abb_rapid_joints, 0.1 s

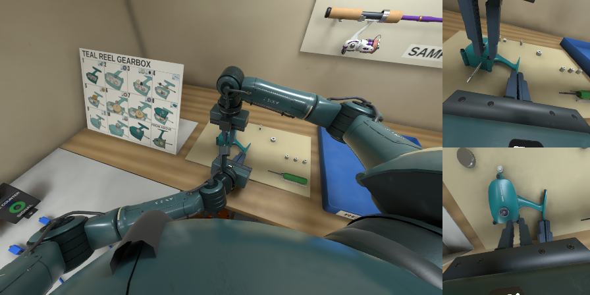R joints 64 40 -65 98 -109 100 94, 476 -191 61, 0 0 -100, -67 -74 0, 12. L joints 47 4 -92 95 -17 -48 -109, 412 -216 29, 64 -69 -34, -74 -68 0, 2. Torso joints 354. Base. Head -20 49. Camera 103 -27 479, 62 -23 -75, -35 -94 0
T_ROB_R: MoveAbsJ [63.8,39.8,-65.3,97.8,-109.1,99.5,94.0], vmax, fine, tool0;
T_ROB_R: g_MoveTo 12.5;
T_ROB_L: MoveAbsJ [46.7,3.6,-91.7,94.9,-16.6,-47.8,-108.5], vmax, fine, tool0;
T_ROB_L: g_MoveTo 1.8;
Set_torso [353.9];
Set_base [0.0,0.0,0.0];
Set_head [-20.3,48.6];

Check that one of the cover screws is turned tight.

T_ROB_R: MoveAbsJ [66.1,35.9,-65.4,93.1,-109.1,100.5,93.1], vmax, fine, tool0;
T_ROB_L: MoveAbsJ [46.7,3.6,-91.8,94.8,-16.6,-47.8,-108.6], vmax, fine, tool0;
T_ROB_L: g_MoveTo 2.9;
Set_base [0.0,-0.1,0.0];
